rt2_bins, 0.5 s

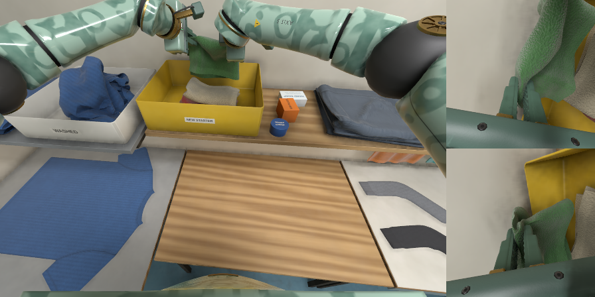R 707 -40 628, 86 -6 -51, -51 3 -86, 10. L 722 96 645, 81 -30 -50, -52 1 -85, 9. Base. Head 0 48. Camera 99 0 826, 67 0 -74, 0 -100 0

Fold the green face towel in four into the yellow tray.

0 129 128 127 128 126 128 241 130 128 126 128 127 127 241 128 128 128 128 128
